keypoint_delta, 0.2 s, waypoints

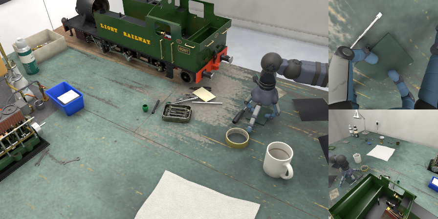R 336 844 881, 0 100 0, 81 0 -58, 33, tips 0 -25 132, 115 0 129, 1 25 132, -114 0 129. Base. Camera 849, -4 67 74, 100 6 0

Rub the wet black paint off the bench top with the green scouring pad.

R519501504497501503504500497t500500500i500500500m499501501r501500501 B500500500
